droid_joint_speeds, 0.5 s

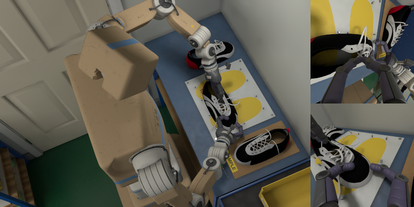R joints 9 16 -44 76 -9 -6 123, 428 -41 38, 63 63 -45, 59 -77 -26, 34, tips 0 -25 130, 0 25 131. L joints 78 23 -115 81 -28 10 -114, 412 63 103, 3 -58 -82, 10 -81 57, 0, tips 0 6 146, 0 -5 147. Torso joints 620. Base. Camera 51 -580 1660, 5 43 -90, 92 -37 -12

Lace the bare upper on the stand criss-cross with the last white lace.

[0.00, 0.00, 0.00, 0.00, 0.00, 0.00, 0.00, 0.73, 0.000, 0.000, 0.000, 0.000, 0.000, 0.000, -0.29, 0.08, 0.46, -0.14, 0.02, 0.27, 0.84, 1.00, 0.000, -0.002, -0.002, 0.000, 0.006, -0.004, 0.000, 0.000, 0.000, 0.000]
